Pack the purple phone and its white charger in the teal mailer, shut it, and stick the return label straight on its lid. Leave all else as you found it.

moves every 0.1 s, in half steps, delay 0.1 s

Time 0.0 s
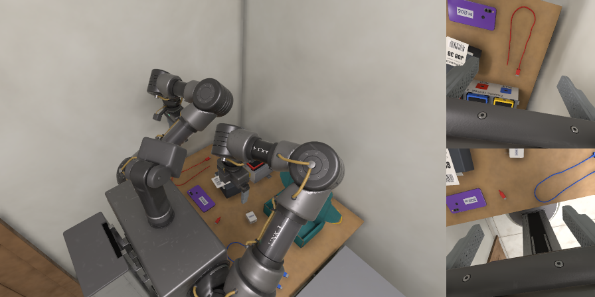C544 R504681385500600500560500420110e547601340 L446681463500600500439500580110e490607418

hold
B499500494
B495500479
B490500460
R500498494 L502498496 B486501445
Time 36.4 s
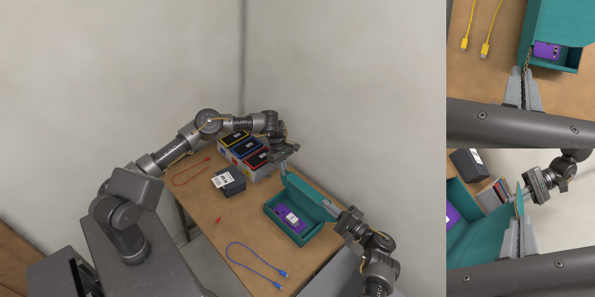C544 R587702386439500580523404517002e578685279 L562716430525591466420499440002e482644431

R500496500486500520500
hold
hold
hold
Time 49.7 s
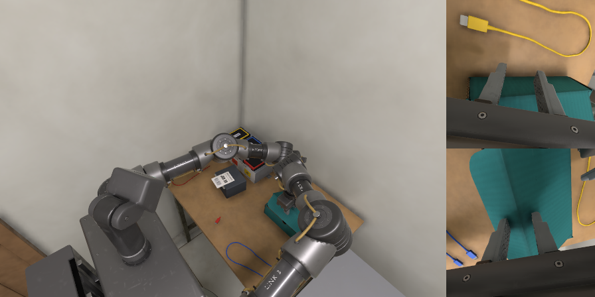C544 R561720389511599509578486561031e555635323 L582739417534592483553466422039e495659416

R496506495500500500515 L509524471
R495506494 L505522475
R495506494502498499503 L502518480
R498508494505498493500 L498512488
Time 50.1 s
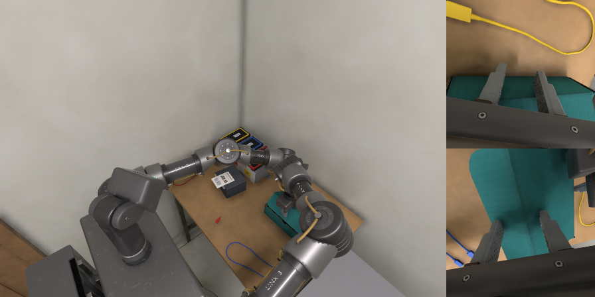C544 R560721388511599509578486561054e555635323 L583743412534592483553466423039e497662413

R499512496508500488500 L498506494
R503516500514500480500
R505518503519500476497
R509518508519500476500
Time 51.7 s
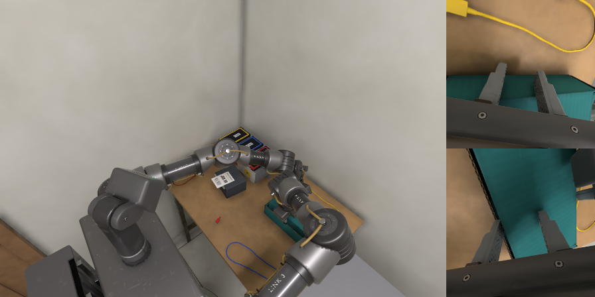C544 R562733389523596518575471559048e559641322 L583744411534592483553466423039e497663413

hold
R501506502
hold
hold
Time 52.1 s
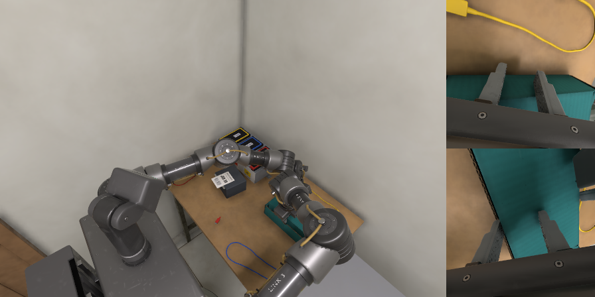C544 R562733389521596517575472560049e559642322 L583744411534592483553466423039e497663413

R501506502498500501506
R500508500498500501513
R497510497
R496512495497500503508
R494512492497498505500
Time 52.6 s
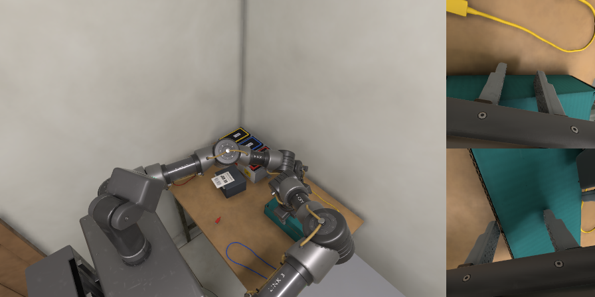C544 R562734389521596517575473560062e559643322 L583745411534592483553466423039e497663413

R494516492494498508500
R495518494490500513500
R495520494487500516500
R496518495489500515500
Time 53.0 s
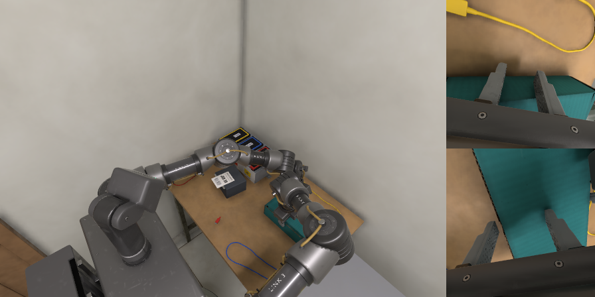C544 R561736388517598514576478561065e559644323 L583745411534592483553466423039e497663413

R496514495491500511500
R497508497
hold
hold
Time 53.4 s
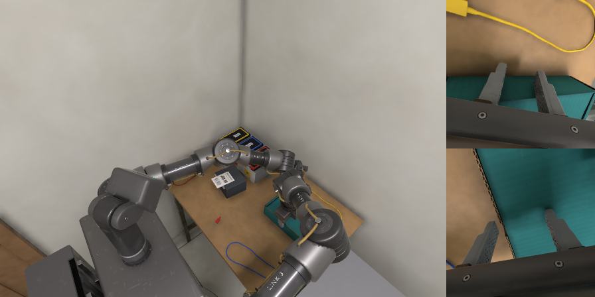C544 R560738387511599509577486562065e558646325 L583744411534592483553466423039e497663413

R497496497 L503490500
R496482498 L503474500
R488462508505496503500 L503448503
R476450521514492501500 L498428504500500503485
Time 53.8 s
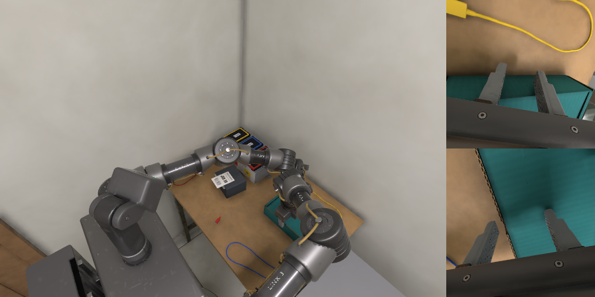C544 R560736387510599508577487562065e558645324 L583742411534592483553466423039e497662413

R453456540530486501500 L483418501500498506500
R434472559544482502500e524498466 L465420496498498513461
R418484570555478503500e531518463 L438430495496498520500
R406488575561476503495e532538467 L423442492495498525500
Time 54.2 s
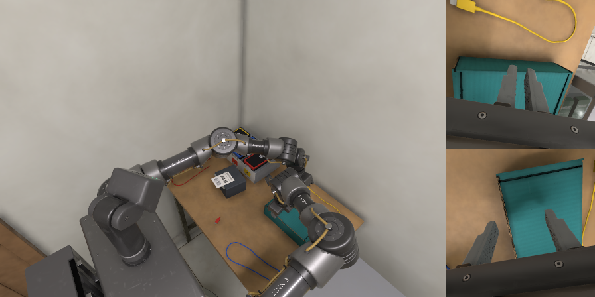C544 R550729396507595531571473565065e561642320 L579726411529594483556468423005e495651414

R401490572564478501500e530556474 L425460493495498522500
R396490566565480499489e524570485 L445474494496498517500
R392494555564484498500 L471488496
R390500547560488496495 L489496499
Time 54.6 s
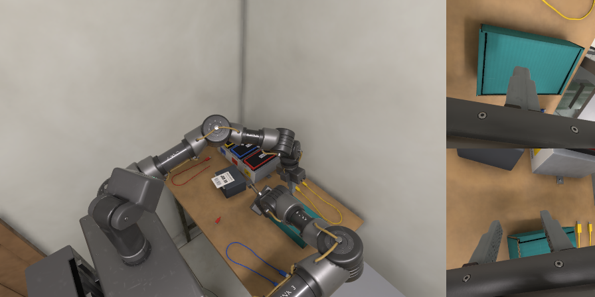C544 R530727410500573568561447558054e566651315 L566718409518596480561474425000e490641418

R391506538553496491500
R388510532546502487500e465606545
R387514531535510483500e440586572
R390514534523514481500
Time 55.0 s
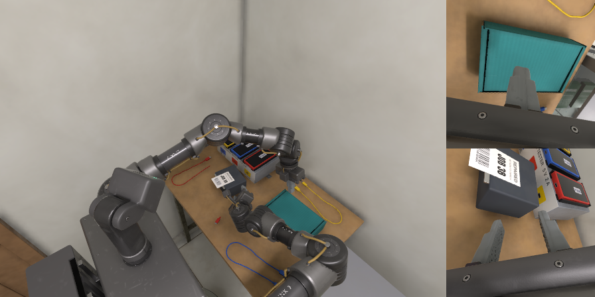C544 R509728417502546589556426538049e564671320 L566718409517597480561474425000e490640419

R397506543513516481500
R407498545506516482500
R427496538503512485500
R452496527499508490500
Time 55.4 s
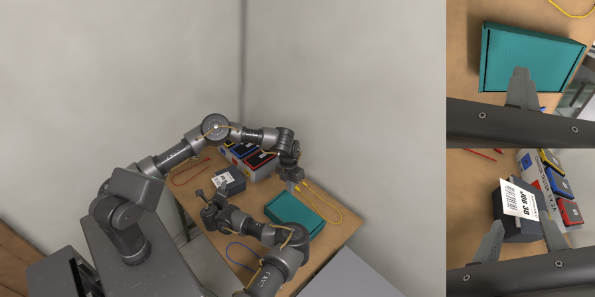C544 R489729425517538591549417526049e547684337 L566718409517596480561474425000e490640419

R479496515
R493498504499502498500
hold
hold
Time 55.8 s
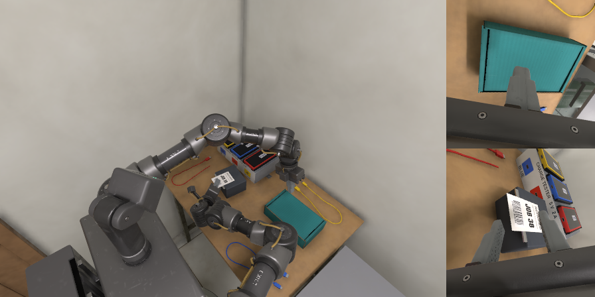C544 R485728428520538590547415525049e539690341 L566718409517597480561474425000e490640419

hold
R502502506
R505506512
R507508520
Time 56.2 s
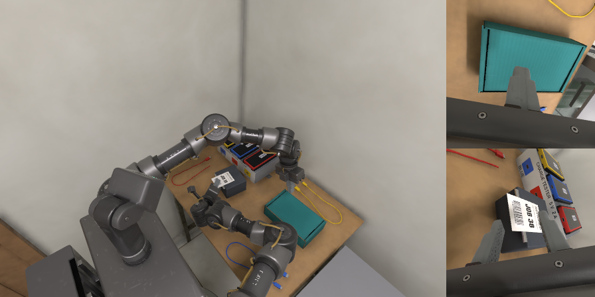C544 R485728428520538590547415525049e539690341 L566718409517596480561474425000e490640419

R505512525
R508512528
R506510526
R504508520
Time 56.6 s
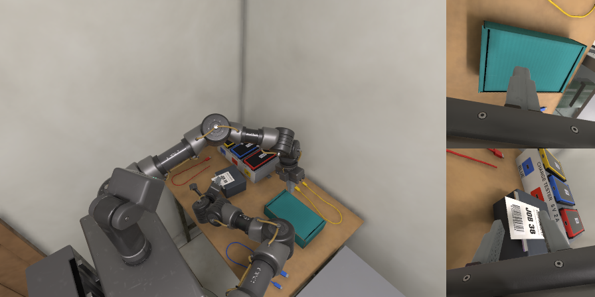C544 R487731433521538590547415525049e537688343 L566718409517596480561474425000e490640419

R502506512
R501502504
R501500502
hold
